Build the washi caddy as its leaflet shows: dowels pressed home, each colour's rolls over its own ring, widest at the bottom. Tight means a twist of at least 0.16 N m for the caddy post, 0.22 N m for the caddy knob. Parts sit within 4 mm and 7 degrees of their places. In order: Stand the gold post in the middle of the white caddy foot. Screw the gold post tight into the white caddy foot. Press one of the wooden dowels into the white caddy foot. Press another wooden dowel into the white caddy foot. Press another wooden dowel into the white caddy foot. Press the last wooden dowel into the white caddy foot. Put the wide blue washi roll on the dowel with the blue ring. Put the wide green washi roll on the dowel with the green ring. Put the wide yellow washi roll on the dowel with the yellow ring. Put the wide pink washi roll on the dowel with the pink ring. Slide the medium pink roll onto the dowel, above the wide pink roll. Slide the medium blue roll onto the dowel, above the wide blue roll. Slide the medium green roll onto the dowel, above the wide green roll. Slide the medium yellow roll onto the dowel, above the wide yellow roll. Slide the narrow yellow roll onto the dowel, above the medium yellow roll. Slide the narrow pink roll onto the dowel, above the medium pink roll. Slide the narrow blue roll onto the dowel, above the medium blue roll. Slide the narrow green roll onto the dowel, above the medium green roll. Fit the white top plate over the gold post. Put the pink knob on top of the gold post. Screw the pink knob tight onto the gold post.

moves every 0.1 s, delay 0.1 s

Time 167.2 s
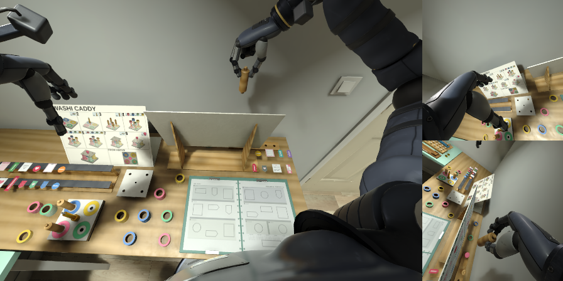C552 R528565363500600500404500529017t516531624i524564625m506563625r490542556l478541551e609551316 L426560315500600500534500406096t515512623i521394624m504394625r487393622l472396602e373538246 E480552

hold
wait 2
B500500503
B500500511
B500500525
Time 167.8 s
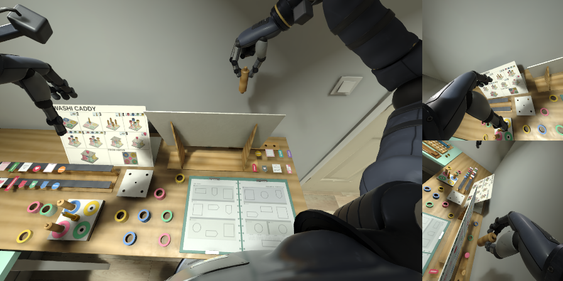C552 R528565363500600500404500529017t516531624i524564625m506563625r490542556l478541551e608551317 L426560315500600500534500406096t515512623i521394624m504394625r487393622l472396602e373538245 E480552

R498500500 L498500499 B500500538
B500500549
B500500559
R498499499 B500500567
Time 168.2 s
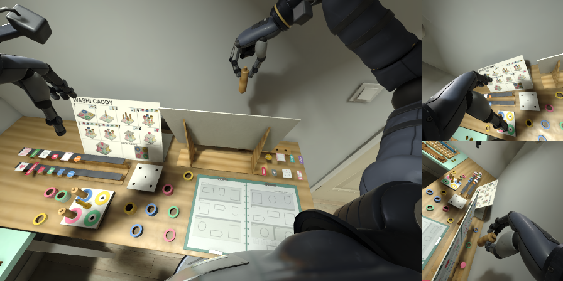C552 R528565363500600500404500529017t516531624i524564625m506563625r490542556l478541551e609551316 L426560315500600500534500406096t515512623i521394624m504394625r487393622l472396602e373538246 E480552

B500500571
L500500499 B500500574
R500500499 B500500575
R499500499t500518494 B500500574
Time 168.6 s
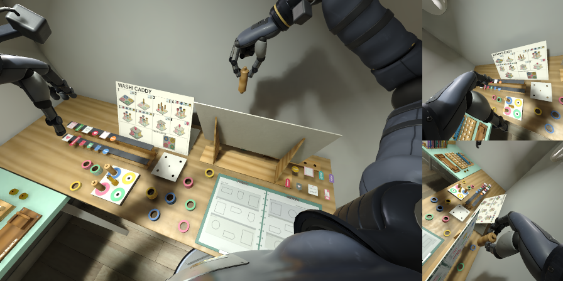C552 R528565363500600500404500528017t516531624i524564625m506563625r490542556l478541551e606551319 L426560315500600500534500406096t515512623i521394624m504394625r487393622l472396602e372538242 E480552

B500500570
B500500564
B500500555
R502500500 B500500545
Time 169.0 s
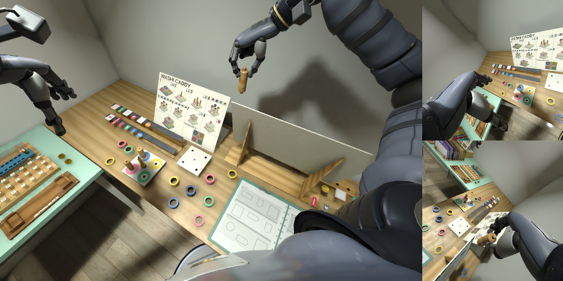C552 R528565363501600500404500528017t515531624i524564625m506563625r490542556l478541551e609551317 L426560315500600500534500406096t515512623i521394624m504394625r487393622l472396602e373538246 E480552

B500500534
R503500500 B500500521
B500500508
L502499501
